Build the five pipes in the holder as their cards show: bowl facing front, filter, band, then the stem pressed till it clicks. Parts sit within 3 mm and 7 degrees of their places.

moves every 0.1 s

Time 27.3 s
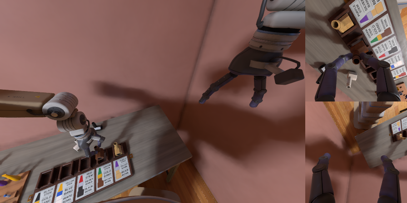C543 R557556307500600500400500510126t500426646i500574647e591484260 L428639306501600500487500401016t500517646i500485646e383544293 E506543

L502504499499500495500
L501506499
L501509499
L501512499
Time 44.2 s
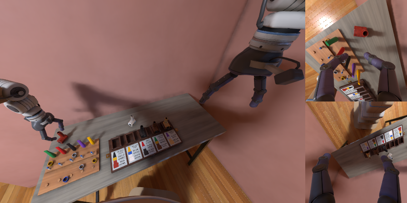C543 R557556308500600500400500510126t500426646i500574647e591484261 L364637327500600499509501600040t500528646i500472647e370544278 E506543

L467515522501512500500
L475510516501509501500
L485504509501506501500
L493501504501503501500
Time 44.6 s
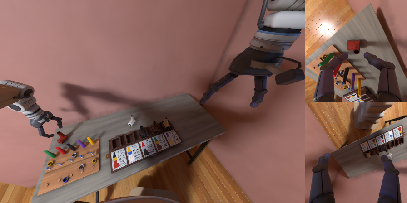C543 R558556307500600500400500510126t500426646i500574647e591484260 L354642333501600500521500598040t500528646i500472647e380549289 E506543

hold
hold
hold
hold
hold
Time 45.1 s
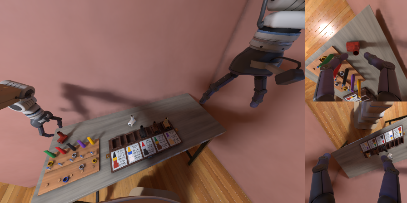C543 R557556307500600500400500510126t500426646i500574647e591484260 L354642334500600500521500598040t500528646i500472647e381550290 E506543

L502498497
R501499498 L502497496
hold
hold
